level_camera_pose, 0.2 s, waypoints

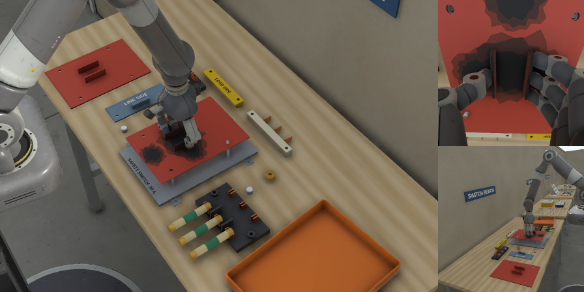R -152 1342 1216, 0 100 0, -56 0 83, 47, tips 0 -36 175, 30 34 178, 0 34 178, -30 34 178. Base. Camera 2293, -3 75 66, 100 4 0
R462836554500600500444500583047t500500500i500500500m500500500r500500500 B500500500

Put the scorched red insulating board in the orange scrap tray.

R462832554500600500444500583033t500540483i500477494m500477494r500477494
